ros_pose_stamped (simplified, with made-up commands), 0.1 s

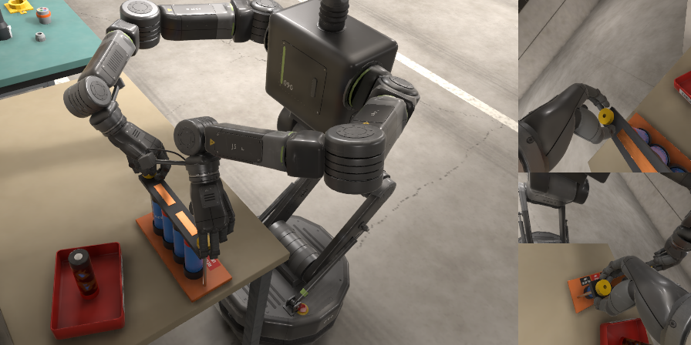R 486 -63 176, 0 0 -100, -65 76 0, 37, tips 15 21 124, 24 72 125, 6 73 125, -10 40 66, -21 39 60. L 493 183 176, 0 0 -100, -33 -94 0, 37, tips 15 -21 124, 24 -73 126, 6 -73 126, -10 -40 66, -22 -39 60. Base. Camera 805 651 925, -49 -52 -69, -78 62 9
right_pose: {position: {x: 0.4857, y: -0.0631, z: 0.1760}, orientation: {x: -0.348, y: 0.937, z: 0.000, w: 0.000}}
right_gripper: {position: 0.0366}
right_thumb: {thumb_x: 0.0149, thumb_y: 0.0209, thumb_z: 0.1243}
right_index: {index_x: 0.0237, index_y: 0.0721, index_z: 0.1248}
right_middle: {middle_x: 0.0059, middle_y: 0.0728, middle_z: 0.1249}
right_ring: {ring_x: -0.0100, ring_y: 0.0403, ring_z: 0.0659}
right_little: {little_x: -0.0214, little_y: 0.0394, little_z: 0.0596}
left_pose: {position: {x: 0.4929, y: 0.1831, z: 0.1756}, orientation: {x: 0.986, y: -0.167, z: -0.001, w: 0.000}}
left_gripper: {position: 0.0372}
left_thumb: {thumb_x: 0.0147, thumb_y: -0.0207, thumb_z: 0.1241}
left_index: {index_x: 0.0236, index_y: -0.0727, index_z: 0.1255}
left_middle: {middle_x: 0.0065, middle_y: -0.0732, middle_z: 0.1256}
left_ring: {ring_x: -0.0099, ring_y: -0.0402, ring_z: 0.0664}
left_little: {little_x: -0.0215, little_y: -0.0386, little_z: 0.0599}
base: {forward: 0.0000, left: 0.0000, turn_left: 0.000}

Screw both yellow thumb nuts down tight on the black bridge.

right_pose: {position: {x: 0.4854, y: -0.0627, z: 0.1756}, orientation: {x: -0.577, y: 0.817, z: -0.001, w: 0.000}}
right_gripper: {position: 0.0371}
right_thumb: {thumb_x: 0.0148, thumb_y: 0.0206, thumb_z: 0.1243}
right_index: {index_x: 0.0236, index_y: 0.0716, index_z: 0.1248}
right_middle: {middle_x: 0.0059, middle_y: 0.0723, middle_z: 0.1248}
right_ring: {ring_x: -0.0100, ring_y: 0.0402, ring_z: 0.0659}
right_little: {little_x: -0.0207, little_y: 0.0394, little_z: 0.0591}
left_pose: {position: {x: 0.4931, y: 0.1840, z: 0.1759}, orientation: {x: 0.996, y: 0.092, z: -0.001, w: -0.001}}
left_gripper: {position: 0.0375}
left_thumb: {thumb_x: 0.0148, thumb_y: -0.0206, thumb_z: 0.1241}
left_middle: {middle_x: 0.0065, middle_y: -0.0737, middle_z: 0.1250}
left_ring: {ring_x: -0.0099, ring_y: -0.0404, ring_z: 0.0655}
left_little: {little_x: -0.0211, little_y: -0.0391, little_z: 0.0595}
base: {forward: 0.0001, left: 0.0000, turn_left: 0.000}
